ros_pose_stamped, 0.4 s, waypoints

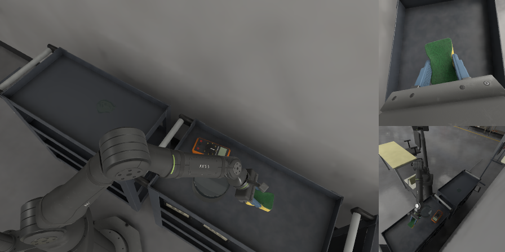R 734 -62 115, 57 -37 -73, -55 -84 0, 49. Camera 349 -270 1102, 18 49 -85, 97 -25 6
pose: {position: {x: 0.7345, y: -0.0625, z: 0.1155}, orientation: {x: 0.892, y: -0.266, z: 0.350, w: 0.105}}
gripper: {position: 0.0488}

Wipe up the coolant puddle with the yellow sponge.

pose: {position: {x: 0.6740, y: 0.0126, z: 0.1464}, orientation: {x: 0.905, y: -0.215, z: 0.358, w: 0.085}}
gripper: {position: 0.0475}
